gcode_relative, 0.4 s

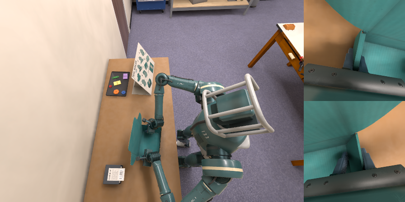R 457 -65 39, 46 -3 -89, -5 -100 1, 36. L 464 161 28, 43 -2 -90, -4 -100 0, 9. Base. Camera 359 248 1135, 6 -46 -88, -100 -7 -3

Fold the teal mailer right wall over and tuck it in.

T1 G91 G1 X-0.6 Y-12.1 Z-1.2 A0.3 B0.1 C0.2 S0.3
T2 G91 G1 X0.0 Y0.0 Z0.0 A0.0 B0.0 C0.0 S0.0
